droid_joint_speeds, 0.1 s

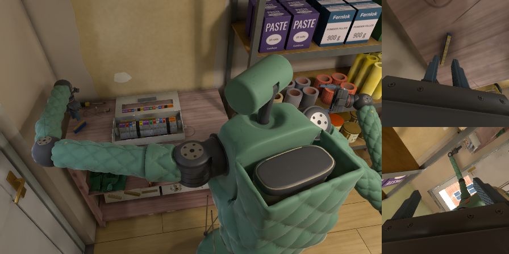R joints -48 29 68 133 -30 76 -133, 282 -515 273, 50 86 5, -31 23 -92, 110. L joints 86 63 -94 74 90 -83 -39, 848 646 92, 0 0 -100, -77 -64 0, 27. Torso joints 695. Base. Camera -461 454 1139, 66 -26 -71, -38 -92 -2

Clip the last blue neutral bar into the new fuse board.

[0.00, 0.00, 0.00, 0.00, 0.00, 0.00, 0.00, 0.00, -0.18, -0.04, 0.01, -0.06, -0.03, 0.16, -0.01, 0.76, 0.000, 0.000, 0.000, 0.00]
